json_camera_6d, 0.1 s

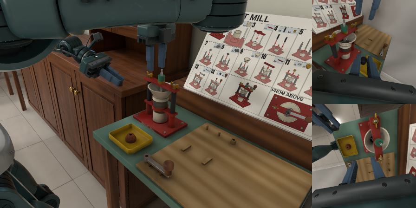R 0 -121 695, -2 88 47, 73 -31 61, 36. L -126 -80 752, 81 58 -13, -42 41 -81, 17. Base. Camera 466, 3 -88 -47
{"right": {"position": [0.000, -0.121, 0.695], "rotation": [-0.684, -0.356, 0.636, 0.729, -0.306, 0.612], "gripper": 0.036}, "left": {"position": [-0.126, -0.080, 0.752], "rotation": [0.418, -0.707, -0.570, -0.418, 0.408, -0.812], "gripper": 0.017}, "base": [0.000, 0.000, 0.000]}

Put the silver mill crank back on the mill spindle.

{"right": {"position": [-0.003, -0.091, 0.652], "rotation": [-0.684, -0.355, 0.638, 0.729, -0.300, 0.615], "gripper": 0.036}, "left": {"position": [-0.126, -0.080, 0.753], "rotation": [0.418, -0.707, -0.570, -0.418, 0.408, -0.812], "gripper": 0.000}, "base": [0.000, 0.000, 0.000]}
